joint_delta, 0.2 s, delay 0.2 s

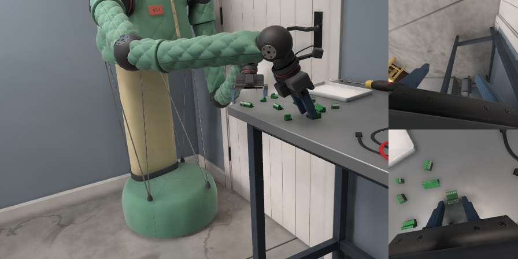R joints 70 20 -55 48 -104 78 -48, 1088 -170 871, 17 40 -90, 92 -38 0, 42. L joints 7 5 -18 123 20 -99 -12, 639 43 752, 36 -36 -86, 64 76 -5, 110. Torso joints 639. Camera 1732 -983 1204, -78 53 -34, 59 80 -9

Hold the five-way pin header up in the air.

R499498500496500498498460 L501502500499504499497500
